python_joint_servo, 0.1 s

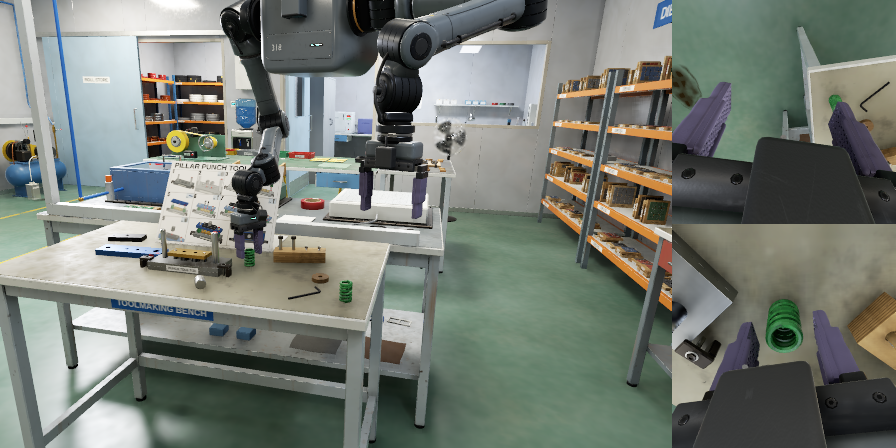R joints -28 1 -30 96 36 -67 95, 193 -101 45, 0 0 -100, -98 19 0, 53. L joints 69 76 -91 109 -70 -12 121, 369 424 286, 0 0 -100, 0 -100 0, 94. Torso joints 690. Base. Camera 1094 741 463, -83 -50 -26, -52 85 2
right.servo_j([-0.489, 0.019, -0.527, 1.683, 0.623, -1.177, 1.657])
right.gripper.move(0.053)
left.servo_j([1.196, 1.326, -1.597, 1.908, -1.228, -0.211, 2.119])
left.gripper.move(0.094)
torso.move(0.690)
base.move(0.000, 0.000, 0.000)

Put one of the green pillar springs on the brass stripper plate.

right.servo_j([-0.490, 0.007, -0.510, 1.663, 0.602, -1.156, 1.660])
